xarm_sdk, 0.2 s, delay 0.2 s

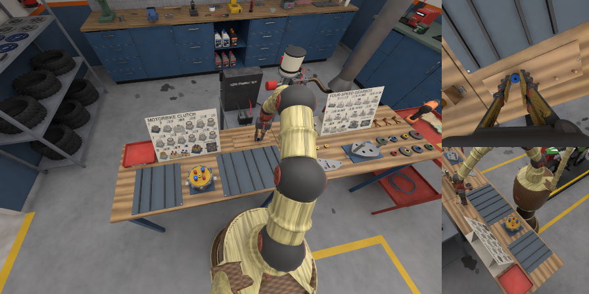R 658 -218 34, 1 0 -100, 37 93 0, 21. Base. Camera 51 174 926, 54 -11 -83, -20 -98 0
arm.set_servo_cartesian([658.3, -218.1, 33.7, 179.8, 0.2, 158.6])
arm.set_gripper_position(137)
base.move(0.0, 0.0, 0.0)

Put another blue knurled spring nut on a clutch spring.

arm.set_servo_cartesian([632.4, -157.5, 84.2, 180.0, 0.2, 178.6])
arm.set_gripper_position(79)
